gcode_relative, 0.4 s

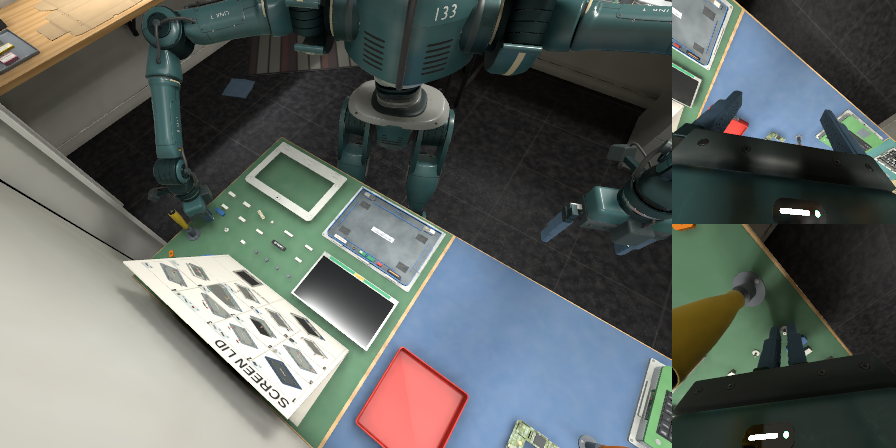R 408 -485 24, 0 1 -100, -81 -59 -1, 10. L 436 368 292, 0 0 -100, 0 100 0, 110. Base. Camera 755 20 802, -45 -15 -88, -23 97 -4

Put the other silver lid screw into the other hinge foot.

T1 G91 G1 X0.0 Y0.0 Z0.0 A-0.2 B0.0 C0.0 S2.0
